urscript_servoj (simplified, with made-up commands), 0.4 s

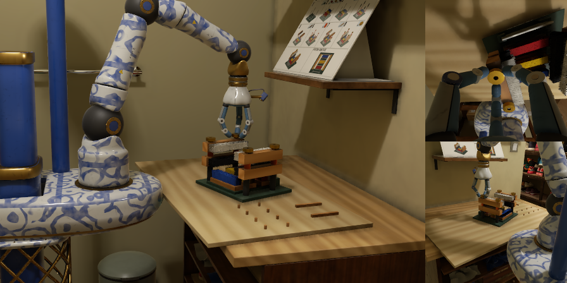R joints -29 16 -20 103 6 63 125, 475 91 165, 0 0 -100, -46 -89 0, 29, tips 0 -23 146, 20 9 147, -20 12 146. Torso joints 518. Base. Camera -7 -1385 445, 26 95 -20, 97 -26 3
servoj([-0.5126, 0.2751, -0.3515, 1.7915, 0.1038, 1.0952, 2.1737])
rq_move(203)
set_thumb([0.000, -0.023, 0.146])
set_index([0.020, 0.009, 0.147])
set_middle([-0.020, 0.012, 0.146])
set_torso([0.518])
set_base([0.000, 0.000, 0.0000])

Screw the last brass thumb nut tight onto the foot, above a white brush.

servoj([-0.3922, 0.2637, -0.2037, 1.7922, 0.0551, 1.0910, 1.2559])
rq_move(195)
set_thumb([0.000, -0.024, 0.146])
set_index([0.023, 0.011, 0.147])
set_middle([-0.022, 0.013, 0.147])
set_base([0.000, 0.000, -0.0002])
